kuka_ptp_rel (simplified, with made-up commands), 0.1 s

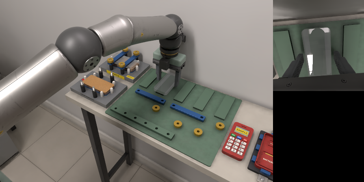R joints 22 64 23 47 -22 72 -5, 728 -167 883, 0 -1 -100, 1 -100 1, 67. Torso joints 499. Base. Camera 98 -479 1439, 60 45 -66, 57 -82 -4

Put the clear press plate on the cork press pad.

PTP_REL {A1 -0.02, A2 0.03, A3 -0.03, A4 0.09, A5 0.00, A6 -0.13, A7 0.04}
